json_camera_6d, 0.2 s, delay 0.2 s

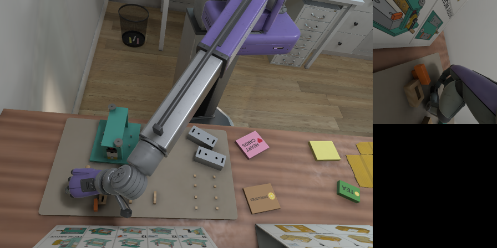R -300 178 749, -32 5 95, -94 14 -32, 0, tips 18 33 104, 18 62 104, 7 32 76, -8 29 69, -16 30 60. Base. Camera 766, 18 -57 -81
{"arm": {"position": [-0.300, 0.178, 0.749], "rotation": [0.147, 0.989, -0.002, -0.937, 0.139, -0.320], "gripper": 0.000, "thumb": [0.018, 0.033, 0.104], "index": [0.018, 0.062, 0.104], "middle": [0.007, 0.032, 0.076], "ring": [-0.008, 0.029, 0.069], "little": [-0.016, 0.030, 0.060]}, "base": [0.000, 0.000, 0.000]}

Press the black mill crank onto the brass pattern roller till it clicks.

{"arm": {"position": [-0.293, 0.156, 0.718], "rotation": [0.147, 0.989, -0.002, -0.937, 0.139, -0.320], "gripper": 0.000, "thumb": [0.019, 0.037, 0.102], "index": [0.019, 0.055, 0.101], "middle": [0.007, 0.032, 0.071], "ring": [-0.008, 0.028, 0.064], "little": [-0.017, 0.031, 0.057]}, "base": [0.000, 0.000, 0.000]}
